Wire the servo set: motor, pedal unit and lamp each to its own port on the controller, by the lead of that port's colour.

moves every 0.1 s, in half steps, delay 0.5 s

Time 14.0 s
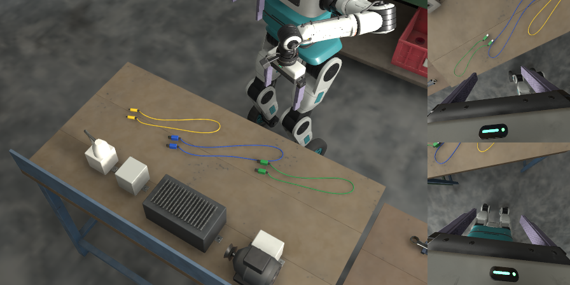C555 R522817627500600500436500577128e475763685 L549831532500600500436500577128e621765553

hold
B503500503
B511500512
B523500524
B534501535
R497502495 L499504496 B544502545
B552503554
B558503560
L501502498 B562504565
B565504567
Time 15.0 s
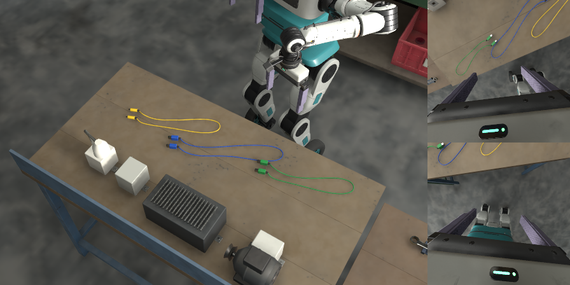C555 R519817620500600500432500573128e471763678 L551831526500600500432500574128e622765552

L503500499 B565504568
B563504566
B559504562
B553503556
B545502548
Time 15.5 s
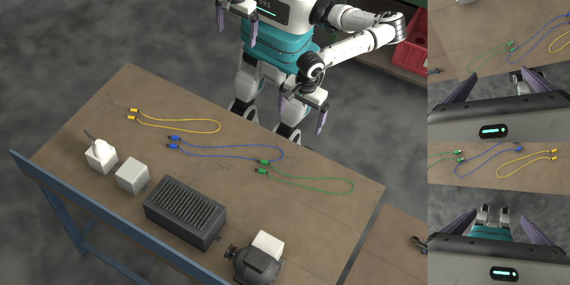C555 R511817585500600500418500557128e453763634 L563831501500600500418500557128e626765542

B537501539
L499498504 B527501528
B516501517
L497498501
hold
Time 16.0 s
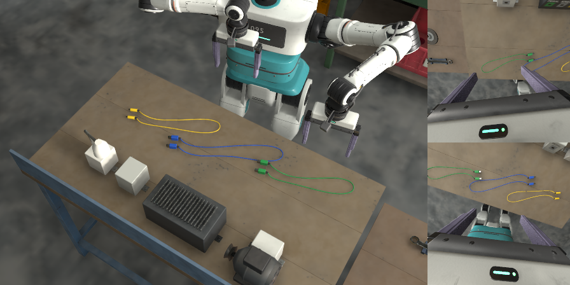C555 R511817546500600500407500536128e443763579 L582831477500600500407500536128e634765532

hold
hold
hold
hold
L504500501
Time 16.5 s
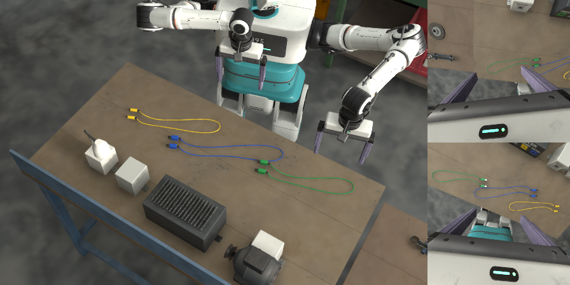C555 R514817535500600500404500529128e443764557 L589831470500600500404500529128e637765528

L513500500
L525500500499498502500
L538502500497496501500e523504520
L549504504497496501500e529504527
L557508506497496501500e535510528
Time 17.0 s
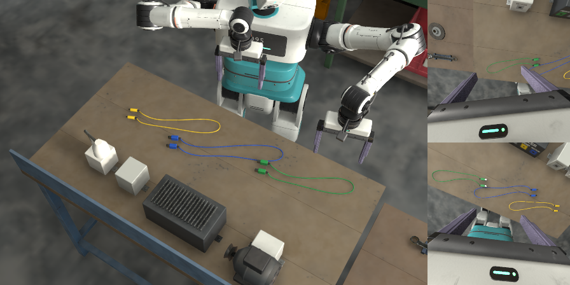C555 R513817535500600500404500529128e443763558 L589831471500600500404500529128e637765528

L563514508499496504500e542518533
L565520513500496506500e545526536
L563526519499496508500e546532538
L560536522501498509500e548540541
L552546528503500511500e546548538
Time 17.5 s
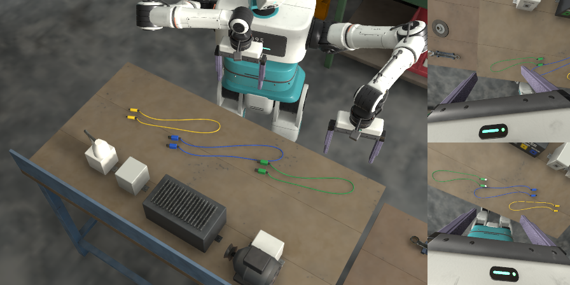C555 R513817535500600500404500529128e443764558 L598832471499600498404499527128e642766532

L539556530502504513500e544558538
L523566533503508516500e540570532
L508572532505510516500e532578523
L492576529504512518500e524580516
L472580527504514518500e516588508
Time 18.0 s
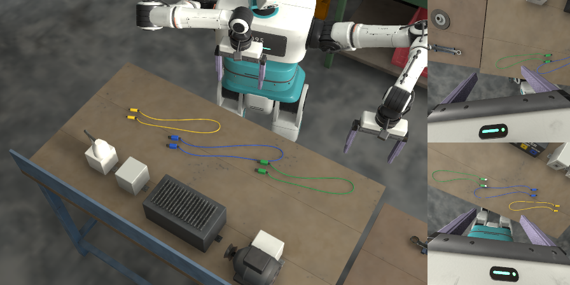C555 R513817535500600500404500529128e443764558 L615839476491600498403491524128e655775543

L449580525504520518500e507592498
L429578525504526520500e495592484
L408570522504530520500e484596473
L389556518500536519500e471586459
L377548520497542516500e460576449
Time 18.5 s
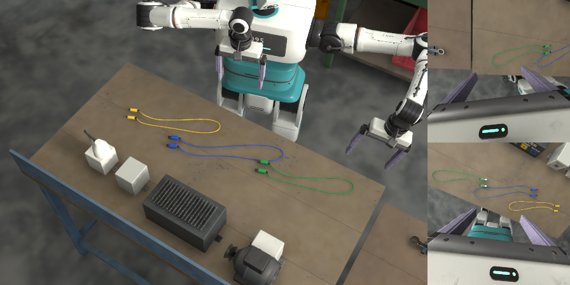C555 R513817535500600500404500529128e443764558 L618858484474597503409474532128e665795551

L374540519496542513500e450566441
L375532520495542509500e443554437
L382522520492544506500e438536433
L388514520489546503500e432524431
L394508520486546497500e428514432
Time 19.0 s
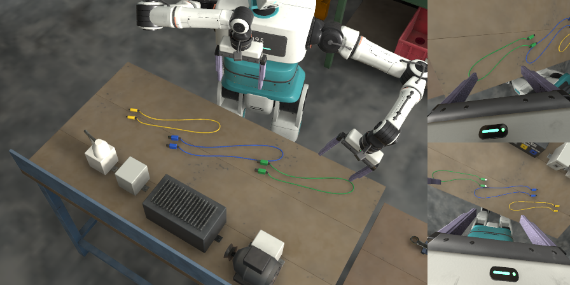C555 R513817535500600500404500529128e443763558 L594877490459590515428458555128e662820545

L403502520485546495500e427502436
L413498520483544494500e427488440
L427498518480542491500e430478445
L438496515478540491500e432474452
L448494510478538489500e436468458
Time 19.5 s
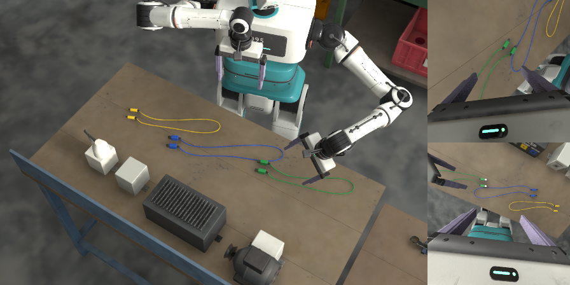C555 R513817535500600500404500529128e443764558 L561884496464590525460460583128e646834527

L458496505481534487500e436468464
L465496503481530487500e444466471
L472494501480526489500e453468478
L480494498482522490500e459470482
L486496497486518491500e466472487
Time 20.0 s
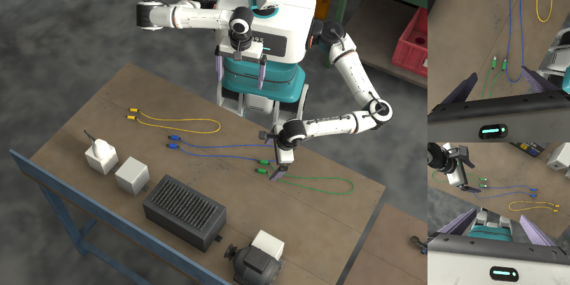C555 R513817535500600500404500529128e443763558 L540884501482596520495479598128e625830511

L491496497490514492500e478476491
L494496498493510496500e483484494
L496498499495506496500
hold
hold
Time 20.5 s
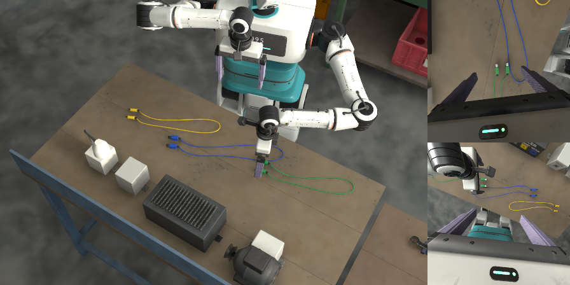C555 R513817535500600500404500529128e443763558 L532882501496600505520496598128e610821503

L500510500500500500460
L500518500500500500460
L500524500500500500460
L500526500
L500526500501500503460
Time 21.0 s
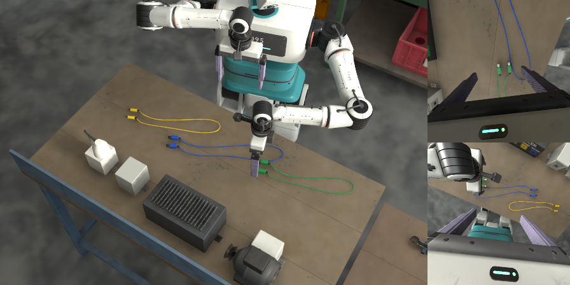C555 R513817535500600500404500529128e443763558 L531882501500600500526500597128e606817501

L501524498499498502460
L503526499500498500460
L502526501500500500464
L500524500
L500522500
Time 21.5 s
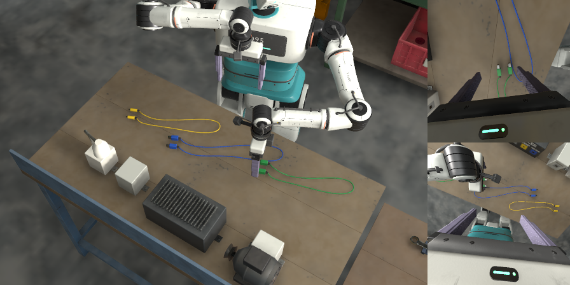C555 R513817535500600500404500529128e443763558 L531887501500600500526500597094e606820502

L500526500
L500530500
L500526500
L500518500
L500508500
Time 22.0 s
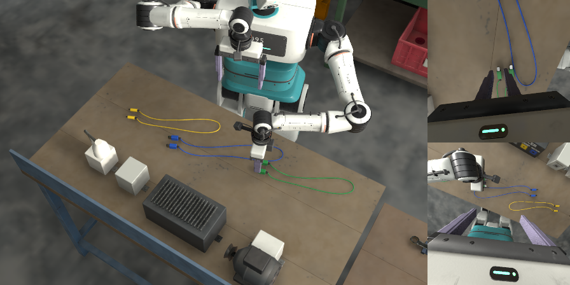C555 R513817535500600500404500529128e443763558 L531894500500600500526500597030e606823503

hold
hold
L500500500500500500471
hold
hold
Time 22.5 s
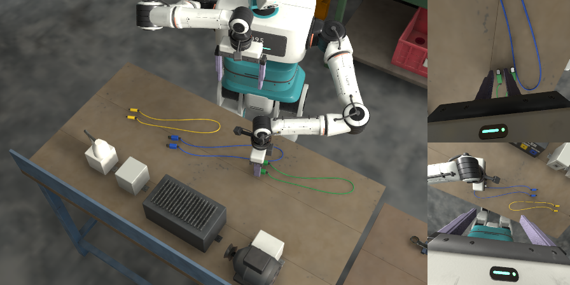C555 R513817535500600500404500529128e443763558 L531900500500600500526500597030e606827503

hold
hold
hold
hold
hold
L499476502504496501500e503486497
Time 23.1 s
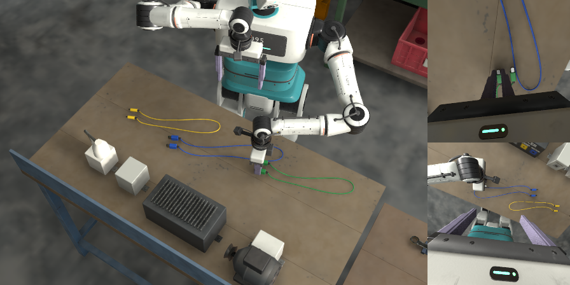C555 R513817535500600500404500529128e443763558 L531900501500600500526500597013e606827503

L497454501508490503500e506478496
L496452494513484506500e509480497
L493464489518478508500
L490474484523474508500
R501502498500500500460 L489484484525472508500
R502516488494504498460 L487488483524472510500
R505532472487508496460 L487488481522472509500
R507550454478512491500 L487486481522472509500
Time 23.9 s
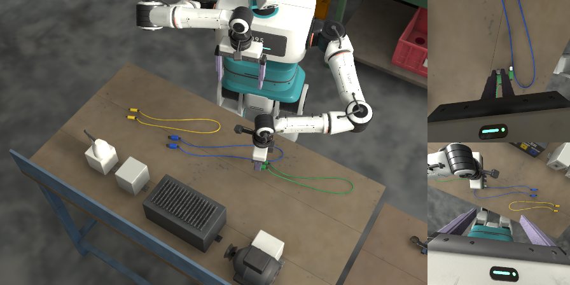C555 R513817535500600500404500529128e443763558 L530892500496600507517494598013e607823503

R509564442472514489460 L487486481522470509500
R508570437470516488460 L487486481522470509500
R508570437470518488460 L486486479522472509500
R508568437470516490460e492520493 L486486479522472509500
R508568437470516490460e497520489 L485486480524472510500
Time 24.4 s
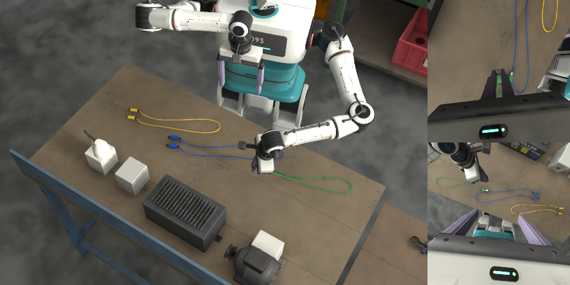C555 R514822531502600493406505533104e442765558 L527887495483595527492472596013e609825503

R508568437468518487480e501526484 L486484479524472510500
R508568437468518487500 L486484479523472508500
R508566437470516490500 L486484479522472509500
R506566437470516490500 L484484478522472509500
R506566437468516487500 L487484477524472510500
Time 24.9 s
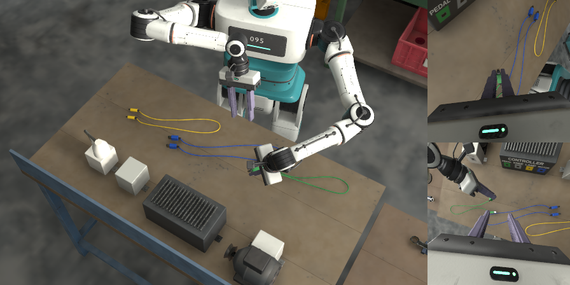C555 R516841513509593465413524543048e438772556 L523883490466585540471450582013e609827504

R505562441470516488500 L485484476524472510500
R504548455475514492500 L485484476522470509500
R504530470483510494500 L487484477522472509500
R501514484 L491488482519480506500
L494492487511486504500
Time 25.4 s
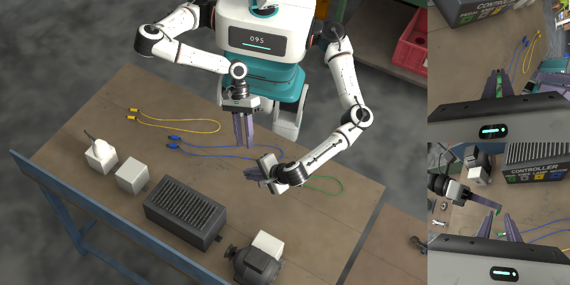C555 R518860496510579439424546546032e440782549 L519879484447572546457431558013e609830505

R498500499498500499500 L496496494
hold
R500500500 L500500500500500500500
hold
hold
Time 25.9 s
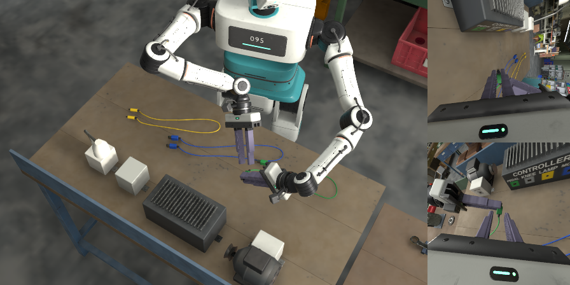C555 R519869488509567427431557544032e444795543 L516875478432558545452418532013e609833506

hold
hold
L499500502
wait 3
R501514485
R501526473
R501528471502500501500
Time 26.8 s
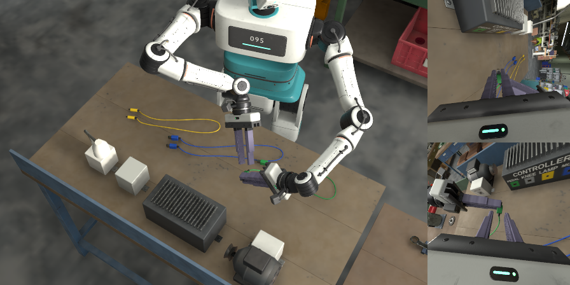C555 R519869488509567426431558544032e444795543 L516875477431557544452418531013e609834507

R502522475
R501516484
R501510490
R502504494 L500500500
R501502498
hold
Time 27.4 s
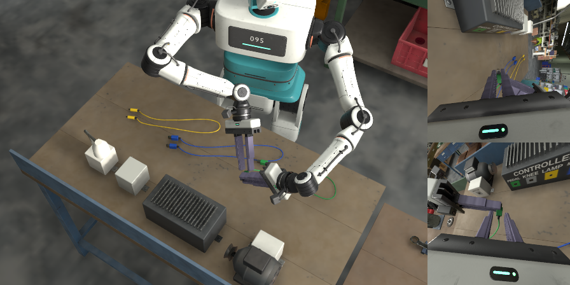C555 R519873483509567427431557544032e445798542 L516875477431557544452418531013e609834507

R500500500500500500468
hold
hold
hold
hold
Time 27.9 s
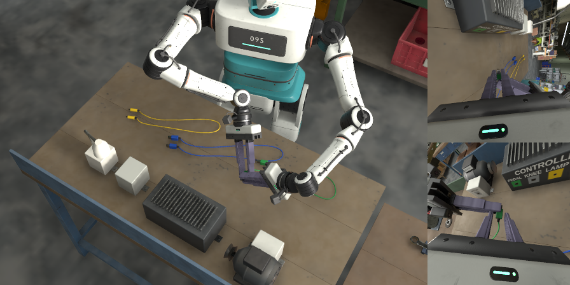C555 R520876480509567427431557544032e446800542 L516875477431557544452418531013e609834507

hold
hold
hold
L500500500500500500517
hold
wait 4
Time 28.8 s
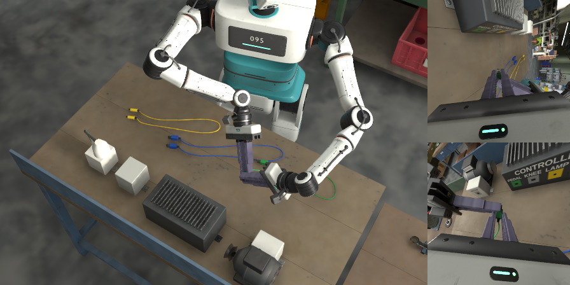C555 R520876480509568427431557544016e446800542 L516875477431557544452418531013e609834507

L508494494
L524480485e510482495
R487502506501500503500 L535470478
R468502515503500505500 L537470478
R439504524506500508500 L526480485
R413508534509500511500e444474534 L511492493
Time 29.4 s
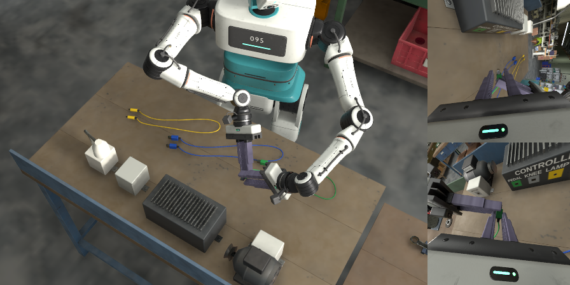C555 R520876480509567427431557544016e446800542 L516875477431557544452418531030e609834507

R398510540510500514500e442470542 L501498498
R394510541510502516500e438472547
R394510541510502516500e443476551
R396510541510500516500e443476557
R395510543510500516500e444484561
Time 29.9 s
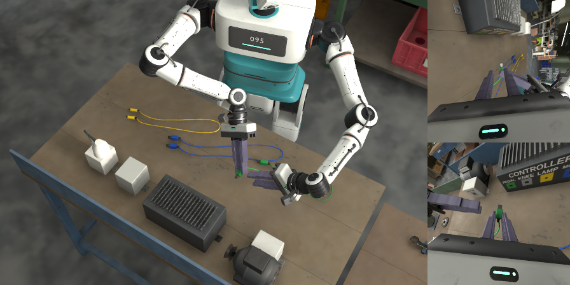C555 R513877483506569428429553545016e441798544 L524869473431557544452418531030e612830506

R395508543510502516500e434508573
R396510541511502516500e431528580
R396510541511500516500e437534589
R394508541510500516500e445530596
R395510543510500516500e455532597
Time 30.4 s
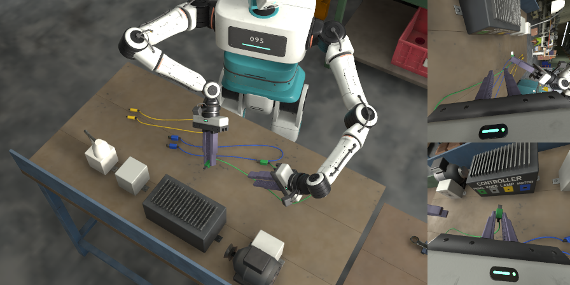C555 R484879495497575434422539549016e424791558 L524869473431557544452418531030e612830506

R398510540510500516500e465530594
R402512535510500516500e478526579
R419524522510502516500
R442538502510502516500
R465540491510500514500
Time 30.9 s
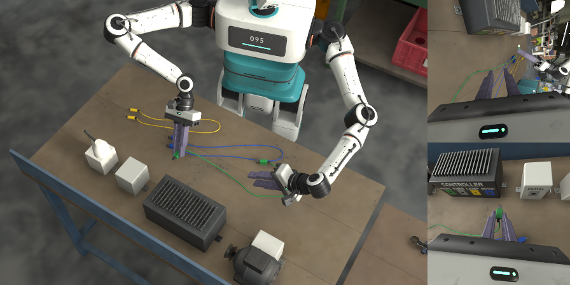C555 R455882506485580442418523552016e407797582 L524869473431557544452418531030e612830506

R483532488507500511500
R492520491504500508500
hold
hold
R502500501
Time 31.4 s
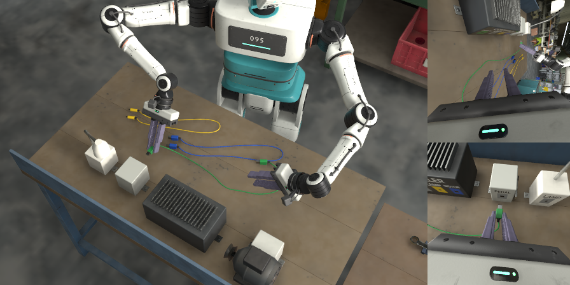C555 R432888514474582449416506554016e402803597 L524868473431557544452418531030e612829506

hold
hold
R495502484
R490504472
R488502473501500498500
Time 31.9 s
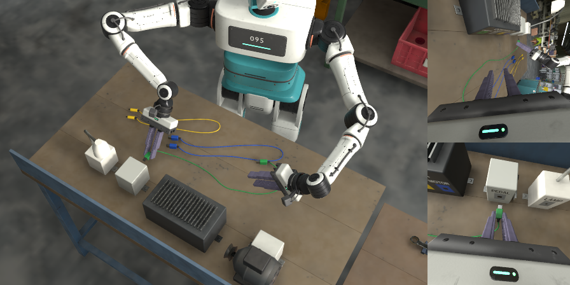C555 R430892512469582452416500554016e403804592 L524868473431557544452418531030e612829506

R488500479
R491498482
R490498484
R490498484497500501500
R487496481
R486492479495500503500
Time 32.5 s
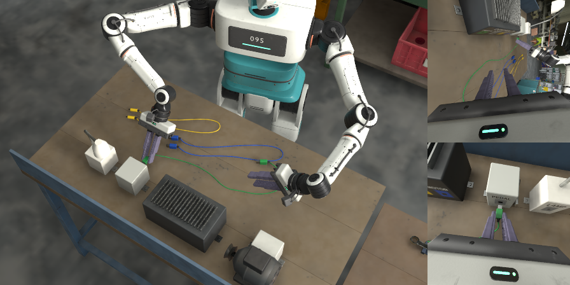C555 R427893507470583452416500554016e404804590 L524868472431557544452418531030e612829506

R483488475494500504500
R482484473492500506500
R477482467489502507500
hold
R477480467
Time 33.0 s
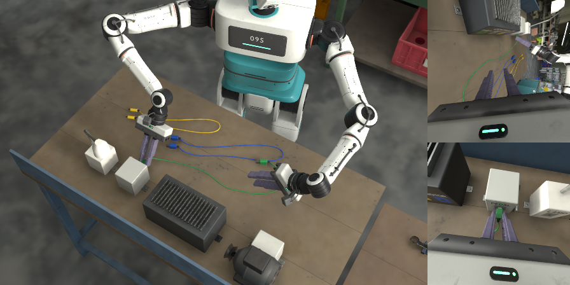C555 R425893503470582452416500554016e404804588 L524868473431557544452418531030e612829506

hold
hold
R487490481495500503500
R496498494498500499500
R500500500498500499500
R503500503e500492500
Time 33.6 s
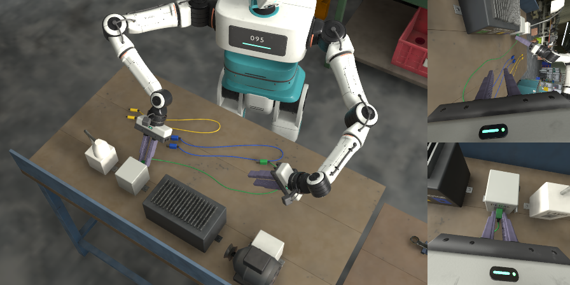C555 R425893503470582452416500554016e404804588 L524868473431557544452418531030e612829506

Re501494498
hold
hold
hold
R501500503502500501500
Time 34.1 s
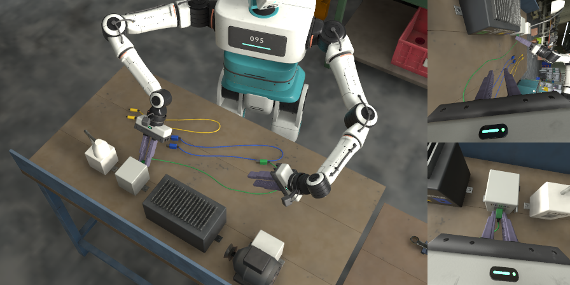C555 R425893503470583452416501554016e404804588 L524868472431557544452418531030e612829505

R500500500502500501513
hold
hold
hold
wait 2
R502496501
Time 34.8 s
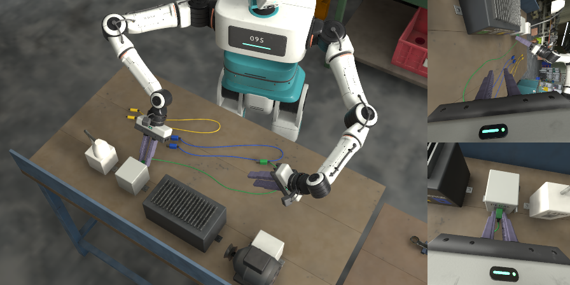C555 R425893503470583452416500554016e404803588 L524868473431557544452418531030e612829506

R507480511
R516464520
R538458525501506496500
R561462525505514491500
R584478515506522487500
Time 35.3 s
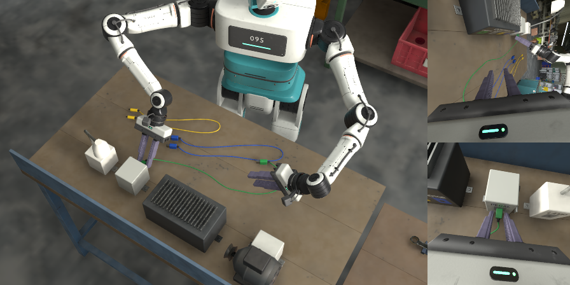C555 R425893503470583452416500554029e404803588 L524868473431557544452418531030e612829506

R599494506509528486500
R606500504509530484500e554490400
R609500502509530484500
R607498502510530482500
R606500504510530482500
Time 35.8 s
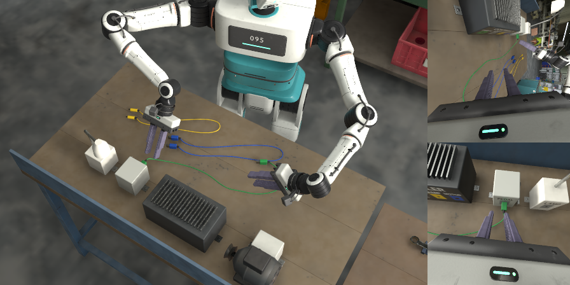C555 R436883508470585456420503559029e404800588 L524868473431557544452418531030e612829506

R606500504508528484500
R609500502508528484500
R609500502508530482500
R607500502508530482500
R609500502508528482500
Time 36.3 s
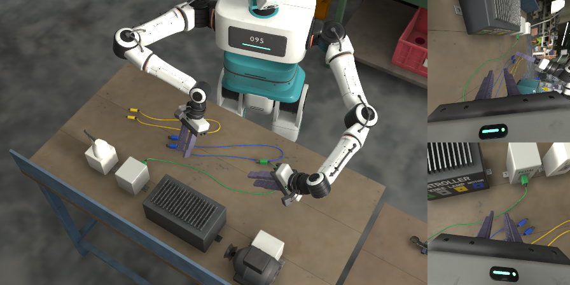C555 R465883509473592472441507580029e418798564 L524868473431557544452418531030e612830506

R609498502508528484500e572510461
R609500502508528484500
R608502500508528482500
R605516501508528482500
R599528501508526484500
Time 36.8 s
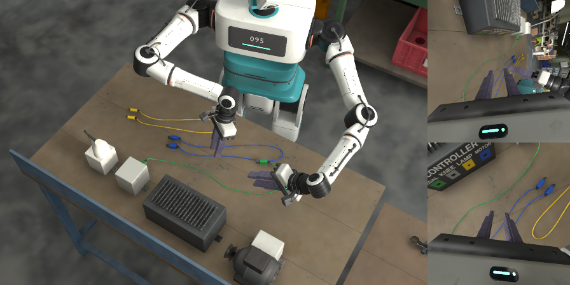C555 R494883509482597486467507594029e436802547 L524868473431557544452418531030e612830506

R574526499506520489500
R547520499503512492500
R523512501500506494500
R506504500
R501500498500500500500
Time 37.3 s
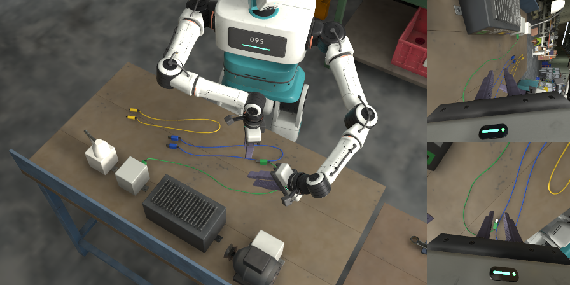C555 R524885510495600498494502600029e455807538 L524868473431557544452418531030e612830505

hold
hold
R497510501
R497522501500498500500
R500528500
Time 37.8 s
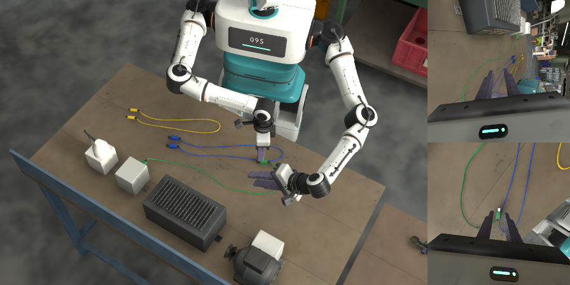C555 R533889510501600500503500600029e463812536 L524868473431557544452418531030e612830505

R500530500500498500500
R500532500498498499500
R500532500
R500526500
R500516500
